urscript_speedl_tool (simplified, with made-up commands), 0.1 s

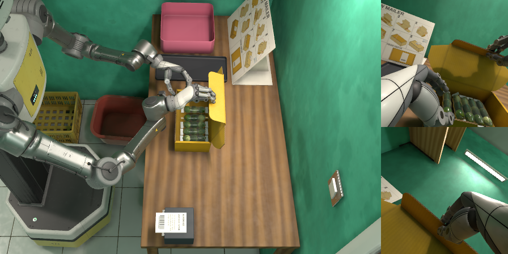R 133 1385 978, 91 41 7, 40 -90 18, 0, tips 18 45 134, 23 60 137, 6 57 135, -12 54 131. L 11 1508 1096, 27 59 -76, -95 2 -32, 45, tips 14 -20 134, 25 -82 135, 7 -81 135, -12 -82 131. Base. Camera 2418, 3 85 52, 100 -4 0

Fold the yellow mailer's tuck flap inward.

right: speedl(in_tool([0.003, -0.042, 0.056, -0.37, -0.14, 0.00]), a=5)
right: rq_move(254)
right: set_thumb([0.010, -0.005, -0.007])
right: set_index([0.000, 0.000, 0.000])
right: set_middle([0.000, 0.000, 0.000])
right: set_ring([-0.003, 0.012, 0.008])
left: speedl(in_tool([0.000, 0.000, 0.000, 0.00, 0.00, 0.00]), a=5)
left: rq_move(144)
left: set_thumb([0.000, 0.000, 0.000])
left: set_index([0.000, 0.000, 0.000])
left: set_middle([0.000, 0.000, 0.000])
left: set_ring([0.000, 0.000, 0.000])
set_base([0.000, 0.000, 0.00])
